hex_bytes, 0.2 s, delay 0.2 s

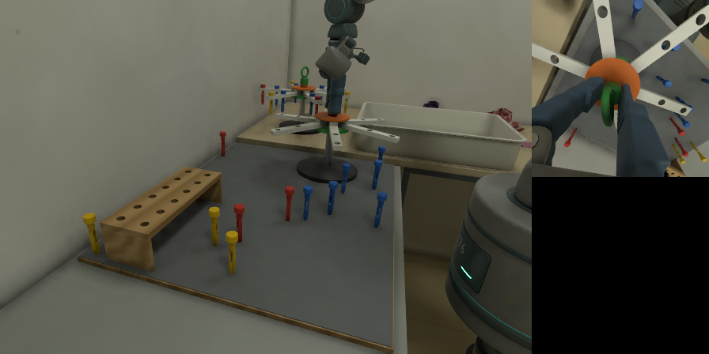R 193 206 921, 1 100 0, 2 0 -100, 27. Base. Camera 409, 1 41 91, 100 -3 0

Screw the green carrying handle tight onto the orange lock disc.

7B57ED8067F37F0D74D1F800800800
